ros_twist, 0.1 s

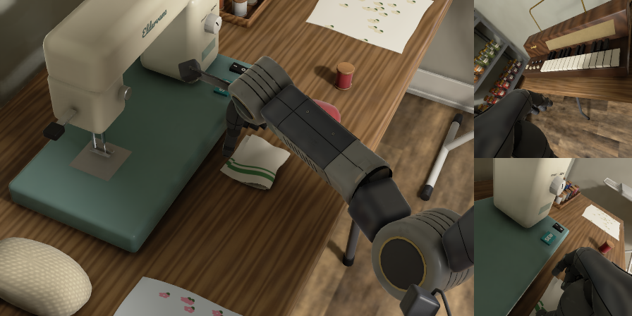R 288 -726 810, 19 -11 -97, -56 -83 -1, 38, tips 15 11 124, 15 83 125, 6 44 74, -10 41 65, -22 40 59. L 420 -82 984, 0 0 -100, -100 0 0, 96, tips 15 12 123, 21 -106 124, 4 -106 125, -13 -107 122, -28 -104 102. Camera 606 113 1680, -25 -65 -72, -94 33 3

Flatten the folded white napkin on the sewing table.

right_twist: {linear: {x: -0.005, y: 0.013, z: 0.041}, angular: {x: 0.01, y: 0.01, z: 0.09}}
right_gripper: {position: 0.038}
right_thumb: {thumb_x: 0.000, thumb_y: 0.000, thumb_z: 0.000}
right_index: {index_x: 0.000, index_y: 0.000, index_z: 0.000}
right_middle: {middle_x: 0.000, middle_y: 0.000, middle_z: 0.000}
right_ring: {ring_x: 0.000, ring_y: 0.000, ring_z: 0.000}
right_little: {little_x: 0.010, little_y: -0.002, little_z: 0.003}
left_twist: {linear: {x: 0.000, y: 0.000, z: 0.000}, angular: {x: 0.00, y: 0.00, z: 0.00}}
left_gripper: {position: 0.096}
left_thumb: {thumb_x: 0.000, thumb_y: 0.000, thumb_z: 0.000}
left_index: {index_x: 0.000, index_y: 0.000, index_z: 0.000}
left_middle: {middle_x: 0.000, middle_y: 0.000, middle_z: 0.000}
left_ring: {ring_x: 0.000, ring_y: 0.000, ring_z: 0.000}
left_little: {little_x: 0.000, little_y: 0.000, little_z: 0.000}
